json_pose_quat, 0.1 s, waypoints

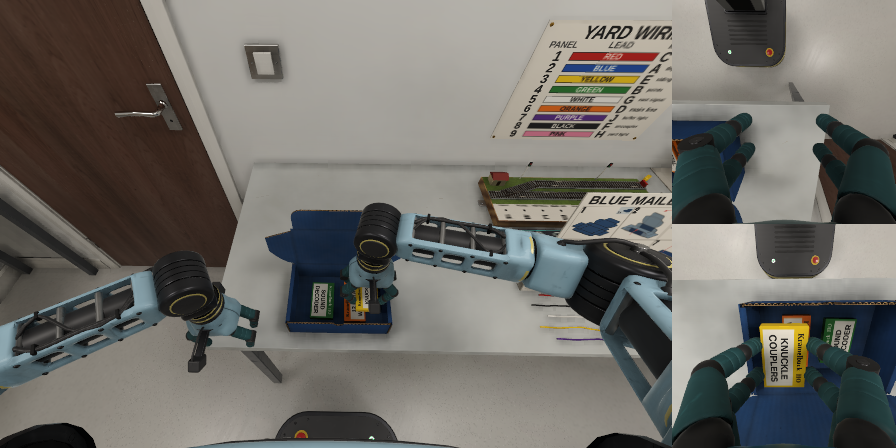R 388 -61 910, -1 0 -100, 0 100 0, 42, tips 19 -29 131, 19 30 131, -19 29 131, -19 -29 131. L 298 211 913, 0 0 -100, 0 100 0, 66, tips 19 41 131, 19 -41 131, -19 -41 131, -19 41 131. Base. Head 1 53. Camera 128 2 1503, 60 1 -80, 2 -100 0
{"right": {"position": [0.388, -0.061, 0.910], "rotation": [0.006, -0.001, -1.000, 0.002], "gripper": 0.042, "thumb": [0.019, -0.029, 0.131], "index": [0.019, 0.030, 0.131], "middle": [-0.019, 0.029, 0.131], "ring": [-0.019, -0.029, 0.131]}, "left": {"position": [0.298, 0.211, 0.913], "rotation": [0.000, 0.000, 1.000, -0.001], "gripper": 0.066, "thumb": [0.019, 0.041, 0.131], "index": [0.019, -0.041, 0.131], "middle": [-0.019, -0.041, 0.131], "ring": [-0.019, 0.041, 0.131]}, "base": [0.000, 0.000, 0.000], "head": [0.015, 0.930]}

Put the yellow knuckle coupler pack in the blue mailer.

{"right": {"position": [0.407, -0.040, 0.837], "rotation": [-0.001, -0.001, -1.000, -0.002], "gripper": 0.028, "thumb": [0.019, -0.019, 0.129], "index": [0.019, 0.013, 0.127], "middle": [-0.019, 0.013, 0.127], "ring": [-0.019, -0.013, 0.127]}, "left": {"rotation": [0.000, 0.000, 1.000, 0.001], "thumb": [0.019, 0.042, 0.131], "ring": [-0.019, 0.042, 0.131]}, "head": [0.006, 0.928]}
